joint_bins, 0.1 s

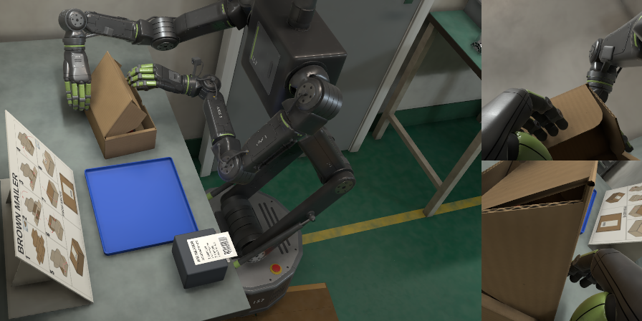R joints 53 20 -18 61 64 -100 -77, 571 -226 878, 6 0 -100, -1 100 0, 92, tips 15 -7 124, 20 100 125, 4 101 125, -12 101 122, -28 101 104. L joints 31 -3 -85 100 -64 -81 89, 415 -191 943, 83 -27 -49, -52 -5 -85, 47, tips 15 -16 124, 21 -77 125, 4 -78 125, -13 -78 121, -27 -81 109. Torso joints 409. Base. Camera 776 1087 2112, -36 -58 -73, -92 34 19

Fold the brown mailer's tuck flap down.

132 128 129 131 129 123 132 246 128 128 128 128 128 128 128 128 128 128 128 128 128 128 128 129 128 128 129 131 127 127 124 128 128 128 128 128 128 128 128 128 128 128 128 128 128 128 128 128 128 128
